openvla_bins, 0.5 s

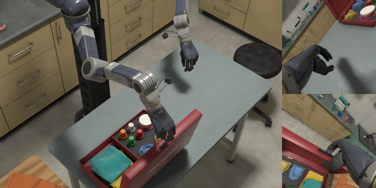R 84 149 1498, -8 61 79, 68 62 -40, 34, tips 15 22 124, 24 71 125, 6 72 125, -10 41 66, -21 39 60. L 232 -141 2028, 0 67 74, -39 -69 61, 20, tips 15 -29 124, 24 -64 125, 7 -64 125, -10 -41 66, -21 -39 60. Base. Camera 2353, 0 -67 -74

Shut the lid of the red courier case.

143 140 127 127 127 124 90 128 128 128 128 128 128 128 128 128 128 128 128 128 128 128 128 128 128 128 128 128 54 128 128 128 128 128 128 128 128 128 128 128 128 128 128 128 128 128 128
